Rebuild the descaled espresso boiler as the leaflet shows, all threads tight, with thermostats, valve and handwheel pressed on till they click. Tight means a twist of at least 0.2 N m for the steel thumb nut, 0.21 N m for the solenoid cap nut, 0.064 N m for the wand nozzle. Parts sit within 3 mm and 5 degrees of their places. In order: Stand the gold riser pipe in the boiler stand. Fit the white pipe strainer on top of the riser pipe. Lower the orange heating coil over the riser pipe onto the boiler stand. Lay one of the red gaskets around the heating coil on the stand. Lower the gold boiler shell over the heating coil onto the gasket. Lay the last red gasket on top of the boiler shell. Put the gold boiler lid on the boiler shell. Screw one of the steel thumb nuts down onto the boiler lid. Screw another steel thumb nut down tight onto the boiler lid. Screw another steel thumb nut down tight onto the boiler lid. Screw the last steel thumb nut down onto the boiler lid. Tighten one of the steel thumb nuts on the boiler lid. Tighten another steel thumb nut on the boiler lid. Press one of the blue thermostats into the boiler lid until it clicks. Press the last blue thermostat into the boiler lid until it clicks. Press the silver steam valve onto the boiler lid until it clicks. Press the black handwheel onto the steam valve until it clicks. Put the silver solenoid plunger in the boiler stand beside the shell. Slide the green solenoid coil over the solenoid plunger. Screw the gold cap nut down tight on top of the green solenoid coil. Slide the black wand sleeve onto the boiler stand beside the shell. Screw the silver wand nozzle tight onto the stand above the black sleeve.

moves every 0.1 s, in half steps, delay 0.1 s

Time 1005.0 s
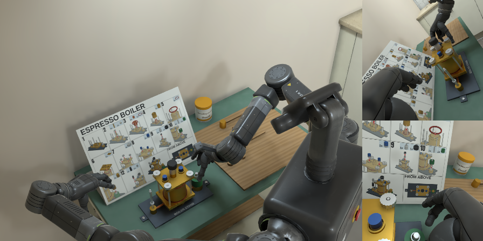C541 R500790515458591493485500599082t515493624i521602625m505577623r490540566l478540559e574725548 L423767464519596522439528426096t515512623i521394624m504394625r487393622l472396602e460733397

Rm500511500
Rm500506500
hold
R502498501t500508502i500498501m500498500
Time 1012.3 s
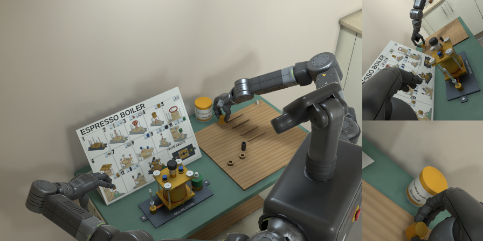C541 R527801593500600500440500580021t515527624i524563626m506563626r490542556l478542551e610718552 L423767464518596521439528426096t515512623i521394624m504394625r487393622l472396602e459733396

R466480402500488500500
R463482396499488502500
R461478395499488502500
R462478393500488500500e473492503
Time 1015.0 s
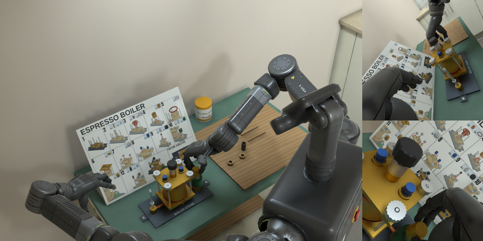C541 R499792515498600499419499558021t515527624i524563626m506563626r490542556l478542551e577716549 L423767464519596522439528426096t515512623i521394624m504394625r487393622l472396602e459734396

hold
R501500498503500499500
R501502498504500498500
R501504498
R502506501
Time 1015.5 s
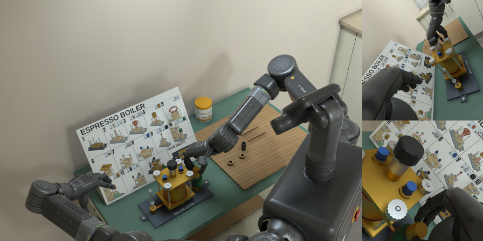C541 R499793515499600500419499558021t515527624i524563626m506563626r490542556l478542551e576716549 L423767464519596522439528426096t515512623i521394624m504394625r487393622l472396602e459734396

R502510501
R502510501
R501508498
R501506498
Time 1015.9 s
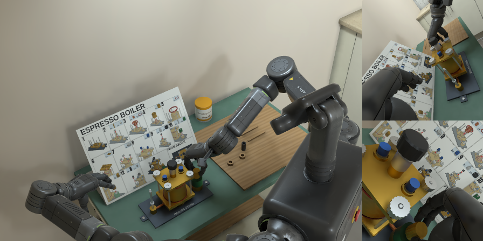C541 R499795515499600500419499558021t515527624i524563626m506563626r490542556l478542551e575718549 L423767464519596522439528426096t515512623i521394624m504394625r487393622l472396602e459734396

R501504498
hold
hold
R501498498500508500500t502514496m499493497r500501500
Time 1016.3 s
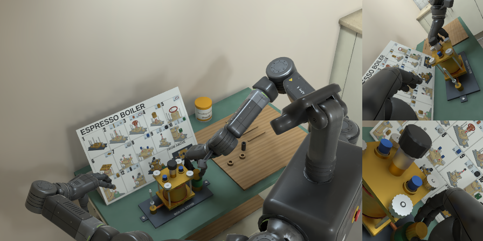C541 R499796515499600500419499558021t515527624i524562626m506563626r490542556l478542551e575718549 L423767464518596522439528426096t515512623i521394624m504394625r487393622l472396602e459734396

R501498498500520500500t502517495i499492497m499492496
R501498498500548500500t502518495e457508482
R501498498500574500500
R501498498501588498500e426524465
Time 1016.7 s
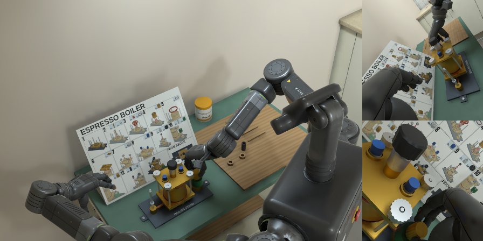C541 R499796515499600500429500571020t515528624i524562625m506562625r490543556l478542551e571720547 L423767464519596522439528426096t515512623i521394624m504394625r487393622l472396602e459733396

R501498498501592498500
R501498498500594500500e435530461
R501498498500586500500
R501498498501556498500
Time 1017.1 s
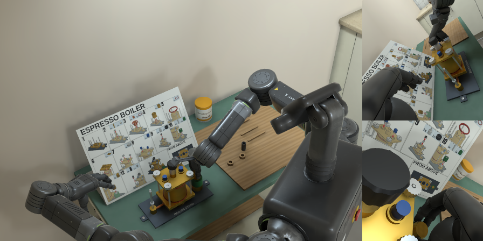C541 R499796515500600500485500599020t514528624i524562625m506563625r490543556l478542551e558725541 L422767464519596521439528426096t515512623i521394624m504394625r487393622l472396602e460733397

R501498498501522498500
hold
hold
R501498498502500501500t502508498i499496499m500495498
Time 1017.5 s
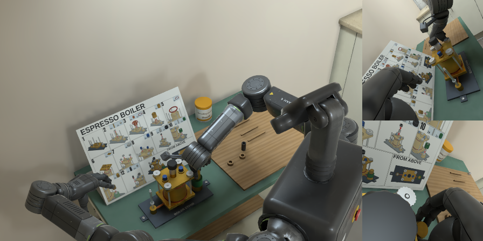C541 R499796515501600501510499600020t514528624i524562625m506563625r490543556l478542551e554728537 L423767464519596522439528426096t515512623i521394624m504394625r487393622l472396602e460733397

R501498498503496502500t499500500i500499500m500499500
R504498498508484507500t500499500i500501500m500501500
R505500496514468512500t500498500i500501500m500501500
R506500497527438518500t500498500i500502500m500502500e521480516
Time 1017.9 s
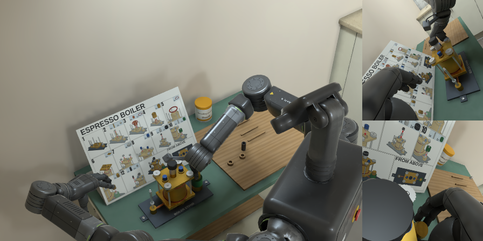C541 R499796515497600504502496600023t514527624i524564625m506565626r490543556l478542551e554727538 L422767464519596522439528426096t515512623i521394624m504394625r487393622l472396602e460733397

R507500495537412521500t500497500i500503500m500503500
R510500494540400518500t500496500i500506500m500506500r500499502l501498502e540466527
R509502496538398515500t501497500m500505500r500498506l500499503e569488537
R507500499529400510500t501499500m501503500l501498505e616514550
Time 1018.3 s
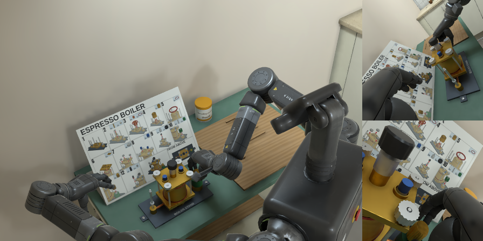C541 R499797514476595521447469579032t514523624i524569625m506569626r490542557l478541552e560723542 L423767464519596522439529426096t515512623i521394624m504394625r487393622l472396602e460733397

R507500504520400505500i499501500l500499504e655524551
R507496508511404504500r500500502
R504494509504410505500r500500502l500500502
R501494507501416503500r500500502
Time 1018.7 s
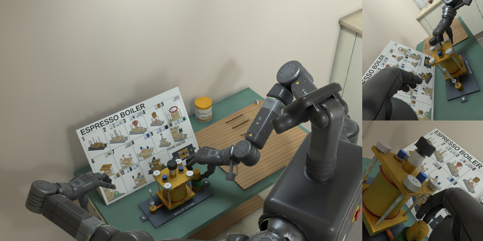C541 R499797514461592511412460524034t515522624i524571626m507571626r490541563l478540557e586724551 L423767464518596522439528426096t515512623i521394624m504394625r487393622l472396602e460733397

R501498507499420502500r500500502l500500502
R498496508497422501500r500500502
R499498511498422499500
R500498512501422498500
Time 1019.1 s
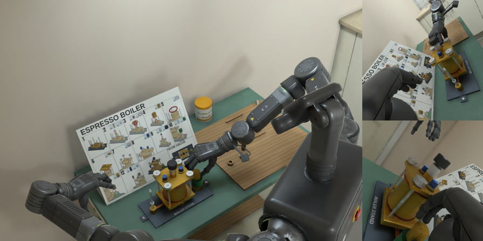C541 R499797514461591488413459472034t515522624i523571626m507571626r490541565l478540559e600722552 L423767464519596522439528426096t515512623i521394624m504394625r487393622l472396602e460733397

R499498513500422500500l501499501e480562491
R495496509497416501500
R494498503498408499500
R493496501498402499500
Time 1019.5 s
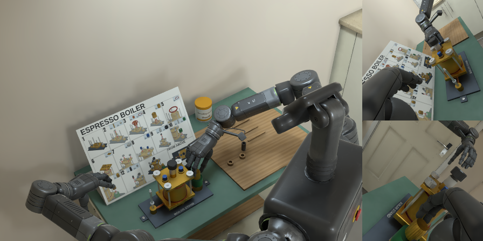C541 R499797516474591469443459429034t515522624i523571626m507571626r490540566l479539560e597734551 L423767464518596521439528426096t515512623i521394624m504394625r487393622l472396602e460733397

R494494499500402500500
R497494498500432500500
R499494497
R504496498501494498500
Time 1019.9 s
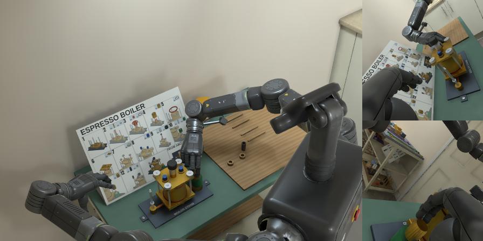C541 R499797516495591459490459409034t515522624i523571626m507571626r490540566l479539560e572737545 L422768464519596521439528426096t515512623i521394624m504394625r487393622l472396602e460733397

R504496498
hold
Rt500505500i500495500m500494500
hold
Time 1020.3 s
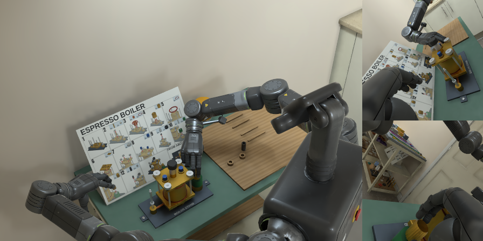C541 R499797516495591460490459409034t515522624i523571626m507571626r490540566l479539560e570737544 L423767464518596522439528426096t515512623i521394624m504394625r487393622l472396602e460733396

R501498498500502500500i500494500m500494500
R501498498500504500500t500504500i500500499m500499499
R503498499500506500500t500505499i500497499m500496498
R502498501500512500500t501510497i499494498m499494497r500500497l500500498
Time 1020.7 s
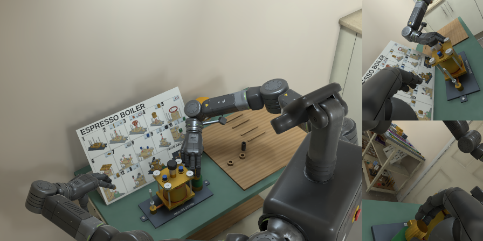C541 R499797516495591460489459409026t515526625i524567625m507567626r490540566l479539560e571737545 L423767464519596522439528426096t515512623i521394624m504394625r487393622l472396602e460733396

R503498499500532500500t501511497i499493499m499493498l501500497
R506500497500566500500i499493499r500500497
R509498496500592500500t501513497i499491498m500493498r500500497l501501497
R510498494500598500500t501515496m500493498
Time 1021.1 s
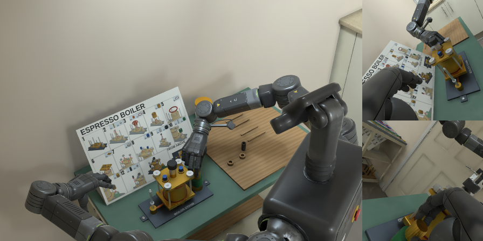C541 R499797516483592464460460418024t515528624i524567626m506565625r490540563l479539557e582736548 L422767464519596522439528426096t515512623i521394624m504394625r487393622l472396602e460733396

R508498493500592500500t502516496i498490497m500492497r500500497l500500498
R504498493499578502500t503515496r500500497l500500498
R502498492501562503500l500500498
R500498491501554503500t504513497i499492498m500494498r500501497l500501498
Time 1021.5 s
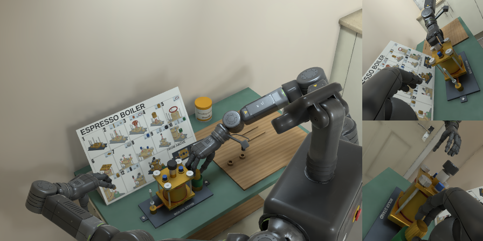C541 R499797515465592480420460455023t514528624i524566625m506565625r490540559l479540554e603731551 L423767464519596522439528426096t515512623i521394624m504394625r487393622l472396602e460733397

R500496491499552502500t504515496i499491498m500493498l500501498e473434507
R498496492499558502500m500493497e466458504
R498498492500572500500t504517495r500501499l500501499e463496500
R499498490503580499500e461540496
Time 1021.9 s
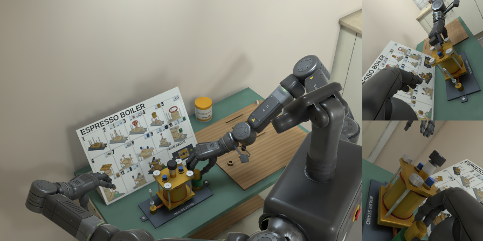C541 R499796515459591495409458491023t514527624i524565625m506563625r490541557l478541552e599720552 L423767464518596521439528426096t515512623i521394624m504394625r487393622l472396602e460733397

R499500490503582499500e449570489
R498500492501584498500t504518495m500495498r499501499e421576481
R496500491501588498500
R493500492501590498500e375572452
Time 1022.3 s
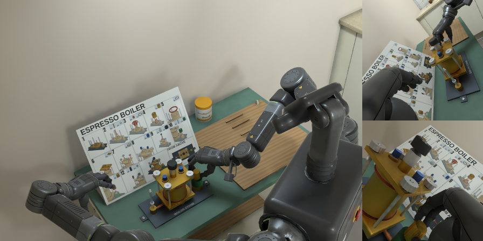C541 R500796515464591518419459543023t515527624i524565626m506564625r490542556l478541551e589731551 L423767464518596521439528426096t515512623i521394624m504394625r487393622l472396602e460733397

R493500492501586498500e382566444
R495500493503554499500e425542457
R496500495502522501500
R499500497500504500500
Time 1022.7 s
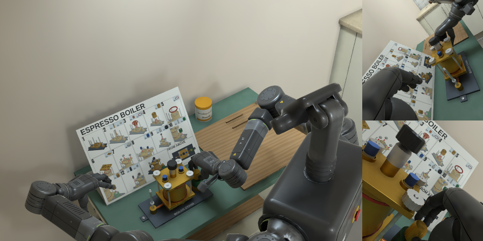C541 R499796514477591533447459575023t514527624i524565626m506564625r490542556l478541551e569743542 L422767464519596522439528426096t515512623i521394624m504394625r487393622l472396602e460733397

hold
Rt504513497i498492498m500496499
Rt502506499i499496499m500498500
R498500499500498500500t500499500i500499500m500499500
R498500499500488500500t500499500i500501500m500501500
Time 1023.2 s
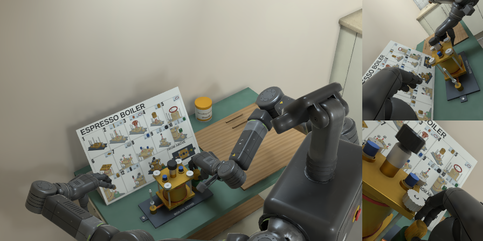C541 R500797514477591533448460575024t514527624i524566626m506565625r490542556l478541551e568743541 L423767464519596522439528426096t515512623i521394624m504394625r487393622l472396602e460733397

R500500500500474500500t500499500i500502500m500502500
R502500501500454500500t500499500i500502500
R504498505499432502500t500497500i500503500m500503499e588446543
R505496507499416502500t500497500i500503500m500503499
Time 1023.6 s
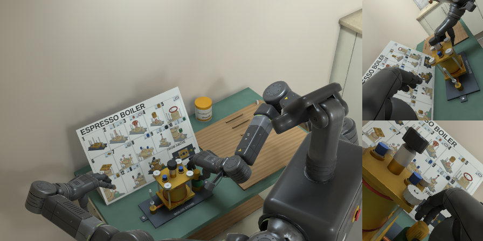C541 R499797514470592527431460561029t514524624i524568626m506567625r490542556l478541551e574740545 L422767464519596522439528426096t515512623i521394624m504394625r487393622l472396602e460733397

R508496507499414502500t500497500
R506498506500416500500m500501500e597446520
R503498506499416502500t500501500i500501500r500499502l500499502e570452510
R500496504499416502500t501501500m500501501r501497503l500499504
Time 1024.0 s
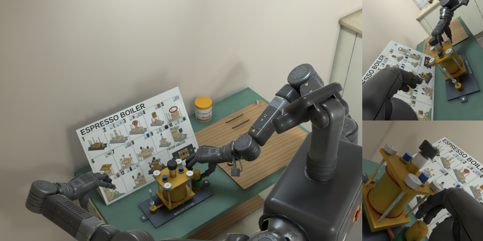C541 R499797515460592506409460512034t514521624i524571626m506570625r490542556l478541551e595728552 L423767464518596522439528426096t515512623i521394624m504394625r487393622l472396602e460733397

R501498505500416500500r500498506l500499503
R501498507500414500500t501501500m501501500r500499504l501499505
R500498509500414500500
R498498508500412500500r500500502l501499503
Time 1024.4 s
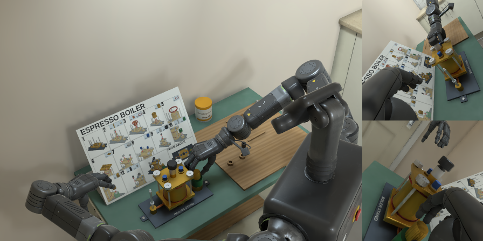C541 R499797515464591482418460459034t515522624i524571626m506571625r490540562l478540556e602725552 L423767464518596522439528426096t515512623i521394624m504394625r487393622l472396602e460733397

R495498504500410500500r500500502l500500502
R495498501498404499500r500500502
R494496499498398499500r500500502
R495494497500408500500r500500502
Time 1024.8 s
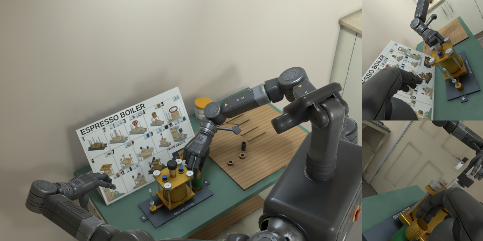C541 R499797516482591463460459418034t515523624i524571626m507571625r490540564l478539559e587730550 L423767464518596521439528426096t515512623i521394624m504394625r487393622l472396602e460733397

R498494496500446500500
R501496498501482498500
Rl501500501
hold
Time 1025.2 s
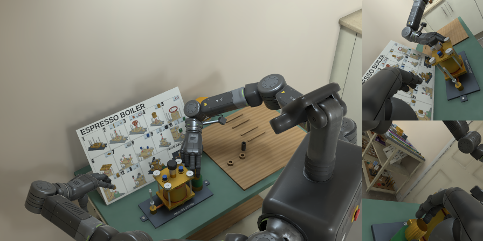C541 R499797516495591459489459409034t515523624i524571626m507571625r490540566l478539559e569732545 L422767464519596522439528426096t515512623i521394624m504394625r487393622l472396602e459733396

hold
hold
hold
R499500497
hold
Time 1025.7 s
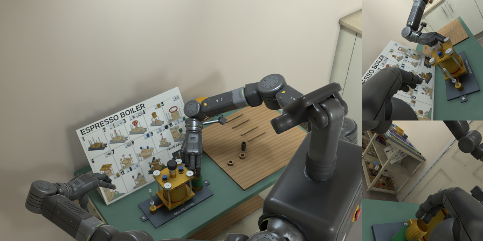C541 R499797516495591460489459409034t515523624i524571626m507571625r490540566l479539560e569732545 L423767464519596522439528426096t515512623i521394624m504394625r487393622l472396602e460733396

hold
hold
Rt500504500i499493499m500496500
Rt500505500
R500498496500502500500i500494499m500496500
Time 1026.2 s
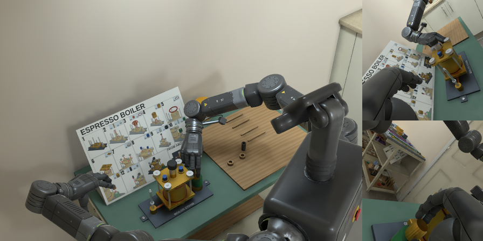C541 R499797516495591460489459409029t515525624i524568626m507569625r490540566l479539560e569732545 L423767464518596522439528426096t515512623i521394624m504394625r487393622l472396602e460733397

R500498496500504500500t500504500i500499500m500496500
R501498498501510498500t500499500m500495500
R503498499501520498500t500503500i499498500m500499500
R506498497500552500500t501510498i499494499m500498499r500501498l500500499
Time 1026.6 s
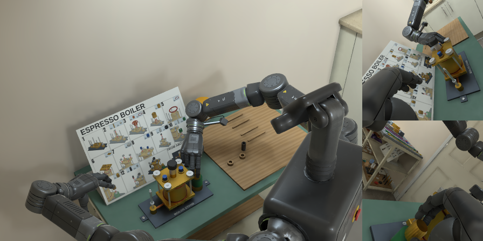C541 R498797516493591460484459410027t515526625i524568626m507566626r490540566l479539560e570732545 L423767464519596522439528426096t515512623i521394624m504394625r487393622l472396602e460733397

R509500496500582500500t501514497i499492498m499496498r500500497l500500497
R511498493500596500500t502515496m499495498
R509496492500594500500t503515496i499492498r500500497l501500497
R508496491499590502500t505516495i498491497m500494497r500500497
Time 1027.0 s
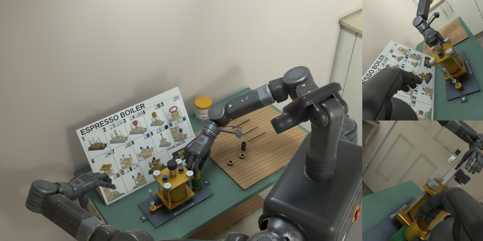C541 R499797516473592470439460432023t513528624i524566626m506565625r490540563l479539557e591730551 L423767464518596521439528426096t515512623i521394624m504394625r487393622l472396602e460733396

R504496489499588502500l501501498
R501494487499586502500r500500497l500500498e510468503
R501494487498584503500t506516496l500500498e495494501
R501496487500584500500i499493498m500496499r500501497l500500498e483530497
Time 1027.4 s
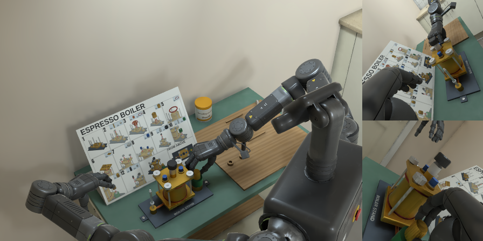C541 R499797515460591491411459480023t512527624i524565625m506563624r490540560l479540554e602724552 L423767464518596521439528426096t515512623i521394624m504394625r487393622l472396602e460733397

R501496487500584500500
R498496487500584500500l500501498
R496496486502584501500e403560480
R494496487502586501500t507517495i498492498r499501499e382564465
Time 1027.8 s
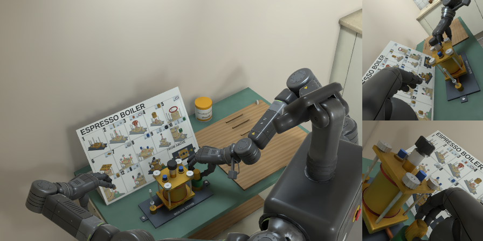C541 R500797515463592514415460534023t513528624i524566625m506564625r490541557l479540552e595732551 L423767464518596521439528426096t515512623i521394624m504394625r487393622l472396602e460733397

R491496488502590501500e373570448
R493496489502578501500e393562446
R493496492502544501500i499491498r500502499l500501499
hold
